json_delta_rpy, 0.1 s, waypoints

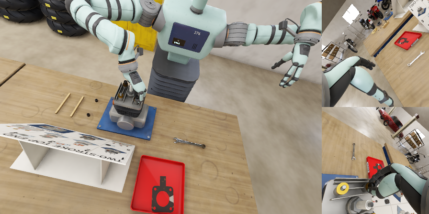R 518 -168 225, -3 -4 -100, 67 74 -5, 6, tips 12 29 104, 20 48 105, 5 46 104. L 392 329 397, 0 0 -100, -100 0 0, 81, tips 13 10 103, 18 -89 104, 3 -90 105. Base. Camera 871 -115 665, -60 8 -79, -14 97 20

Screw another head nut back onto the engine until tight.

{"right": {"position": {"x": -0.1, "y": 0.3, "z": -0.2}, "rotation": {"roll": -0.1, "pitch": 0.2, "yaw": 0.3}, "grip": 0.00, "thumb": {"thumb_x": 1.0, "thumb_y": 3.5, "thumb_z": -0.5}, "index": {"index_x": -0.5, "index_y": -2.5, "index_z": -0.5}, "middle": {"middle_x": 0.0, "middle_y": -1.0, "middle_z": 0.0}}, "left": {"position": {"x": -0.6, "y": 1.2, "z": -0.2}}, "base": {"forward": 0.5, "left": 0.2, "turn_left": 0.0}}
